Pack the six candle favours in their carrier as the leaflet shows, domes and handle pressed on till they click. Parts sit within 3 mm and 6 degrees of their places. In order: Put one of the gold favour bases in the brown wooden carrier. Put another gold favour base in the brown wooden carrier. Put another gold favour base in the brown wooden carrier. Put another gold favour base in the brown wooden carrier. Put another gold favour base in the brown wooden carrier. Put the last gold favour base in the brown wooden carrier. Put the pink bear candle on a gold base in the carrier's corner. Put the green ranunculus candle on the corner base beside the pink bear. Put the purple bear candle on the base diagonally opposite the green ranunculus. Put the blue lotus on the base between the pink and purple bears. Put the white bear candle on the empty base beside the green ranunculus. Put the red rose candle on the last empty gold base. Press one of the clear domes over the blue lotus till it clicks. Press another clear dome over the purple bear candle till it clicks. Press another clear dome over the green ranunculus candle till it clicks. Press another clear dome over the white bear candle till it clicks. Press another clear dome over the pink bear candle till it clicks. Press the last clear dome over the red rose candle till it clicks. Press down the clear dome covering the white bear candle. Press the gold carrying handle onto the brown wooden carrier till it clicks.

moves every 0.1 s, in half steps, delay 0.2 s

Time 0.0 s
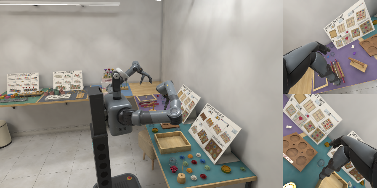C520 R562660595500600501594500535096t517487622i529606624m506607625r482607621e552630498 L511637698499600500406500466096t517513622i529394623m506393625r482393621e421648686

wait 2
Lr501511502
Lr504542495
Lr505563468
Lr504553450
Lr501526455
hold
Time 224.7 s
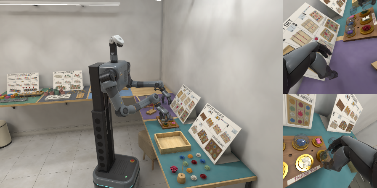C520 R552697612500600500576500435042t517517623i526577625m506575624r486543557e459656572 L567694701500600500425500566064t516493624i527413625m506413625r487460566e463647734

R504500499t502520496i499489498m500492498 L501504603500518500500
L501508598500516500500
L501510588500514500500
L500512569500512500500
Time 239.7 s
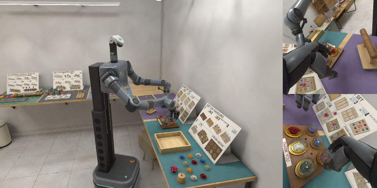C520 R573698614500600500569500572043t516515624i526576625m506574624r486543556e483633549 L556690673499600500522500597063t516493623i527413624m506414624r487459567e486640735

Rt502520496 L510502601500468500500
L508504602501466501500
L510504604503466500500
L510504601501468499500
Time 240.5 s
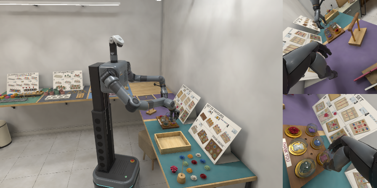C520 R573698614500600500569500572043t516516623i526576625m506574625r486543556e483633549 L560691718499600499472500596063t516493623i527413624m506414624r487459567e470634746

L510508601501468501500
L510508601500466500500
L510508601501466499500
L508510600503468500500
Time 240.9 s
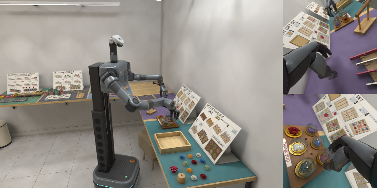C520 R573698614500600500569500572043t516516623i526576625m506574625r486543556e483633549 L563693740499600500449500586063t516493623i527413624m506414624r487459567e468632748

L510512598503468500500
L512512594501468499500
L508512587501470499500
L506514567501476499500
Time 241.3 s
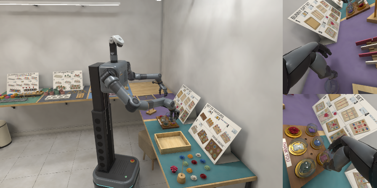C520 R573698614500600500569500572043t516516623i526576625m506574625r486543556e483633549 L565695762499600500429499571063t516493623i527413624m506414624r487459567e471631749

L504514547500484500500
L503510524501492501500
hold
L500500500
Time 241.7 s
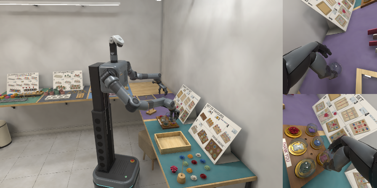C520 R573698614500600500569500572043t516516623i526576625m506574625r486543556e483633549 L566698778499600499417500557063t516493623i527413624m506414624r487459567e477629748

L500498500501500499500
hold
hold
R500504503
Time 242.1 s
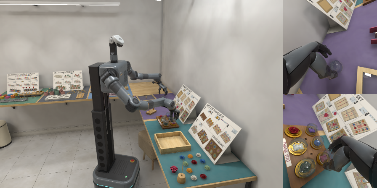C520 R573698614500600500569500572043t516516623i526576625m506574625r486543556e483633549 L567699779499600500417499556063t516493623i527413624m506414624r487459567e477629748

R502506506
R504508507
R502508506
R501510501e504496502
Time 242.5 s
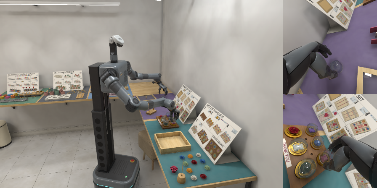C520 R573699615500600500569500572043t516516623i526576625m506574625r486543556e483633550 L567699779499600500417499555063t516493623i527413624m506414624r487459567e477629748

R500510500
R501510499
R500510500
R500510500
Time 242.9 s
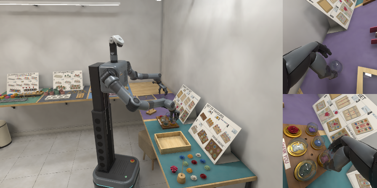C520 R574701616500600500569500572043t516516623i526576625m506574625r486543556e484632551 L567699779499600500417499556063t516493623i527413624m506414624r487459567e477629748

R500510500
R500512500
R499512499
R499512499
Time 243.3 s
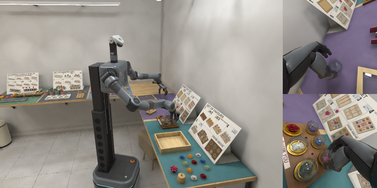C520 R574703616500600500569500572043t516516623i526576625m506574625r486543556e484633552 L567699779499600500417499556063t516493623i527413624m506414624r487459567e477629748

R499512501
R497516500t503521496i499488498m500491497
R499520499t503523496
R499524499i499488498m500491497
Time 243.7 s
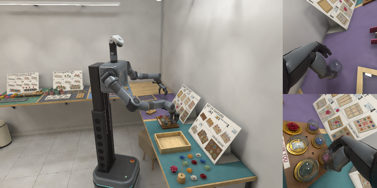C520 R574704616500600500569500572043t516515623i526576625m506574624r486543556e484634553 L566698779499600500417499556063t516493623i527413624m506414624r487459567e477629748

R503502500500500500500t503526495i499488498m500491498
R500500500i499487498m500490498
Rm500489497
hold
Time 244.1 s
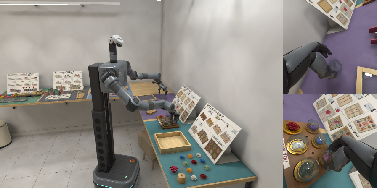C520 R574705616501600500569500572043t516515623i526576625m506573624r486543556e484634553 L566698779499600500417499556063t516493623i527413624m506414624r487459567e477629748

hold
hold
R497504500501502501500
R499502499501512501500t503524496i499488498m500490497
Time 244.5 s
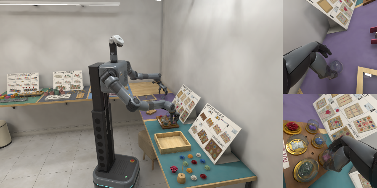C520 R574705616501600500569499572043t516515623i526576625m506573624r486543556e484634553 L567699779499600500417499556063t516493623i527413624m506414624r487459567e477629748

R497500497499522501500t503523496
R499500499499518499500
R500500500500508500500t502516498i499491499m500493498
Rt501506500i500497500m500498500
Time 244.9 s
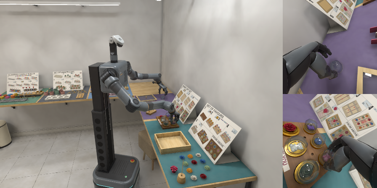C520 R574704615500600500575500566043t516515623i526576625m506573624r486543556e482635553 L567699779499600500417499555063t516493623i527413624m506414624r487459567e477629748

Rt500499500i500501500m500501500
Rt500499500i500501500m500501500
Rt500499500i500502500m500502500
Rt500498500i500502500m500502500
